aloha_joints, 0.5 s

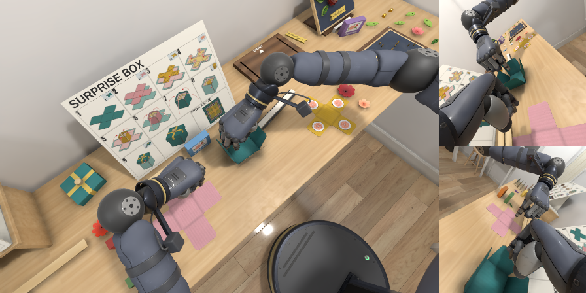R joints 74 28 -73 77 106 -60 -46, 589 -16 115, 2 17 -98, 9 98 17, 0, tips 21 44 80, 17 48 124, 6 44 75, -10 40 66, -22 39 59. L joints 56 23 -31 70 86 -93 -61, 597 125 115, 0 -17 -98, 2 98 -17, 0, tips 21 -44 80, 18 -46 124, 6 -43 75, -10 -40 66, -23 -39 60. Torso joints 635. Base. Camera 439 173 653, 31 -27 -91, -75 -66 -6
[0.985, 0.402, -0.533, 1.222, 1.495, -1.630, -1.059, 0.00, 0.021, -0.044, 0.080, 0.018, -0.046, 0.124, 0.006, -0.043, 0.075, -0.010, -0.040, 0.066, -0.023, -0.039, 0.060, 1.298, 0.489, -1.267, 1.340, 1.852, -1.054, -0.806, 0.00, 0.021, 0.044, 0.080, 0.017, 0.048, 0.124, 0.006, 0.044, 0.075, -0.010, 0.040, 0.066, -0.022, 0.039, 0.059, 0.635, 0.000, 0.000, 0.000]

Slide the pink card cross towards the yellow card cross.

[0.985, 0.398, -0.535, 1.221, 1.493, -1.627, -1.058, 0.00, 0.021, -0.045, 0.081, 0.017, -0.047, 0.124, 0.006, -0.043, 0.074, -0.010, -0.040, 0.066, -0.022, -0.038, 0.060, 1.296, 0.494, -1.266, 1.341, 1.853, -1.055, -0.809, 0.00, 0.021, 0.045, 0.080, 0.017, 0.048, 0.125, 0.006, 0.043, 0.075, -0.010, 0.040, 0.066, -0.022, 0.039, 0.059, 0.635, -0.010, 0.000, 0.090]
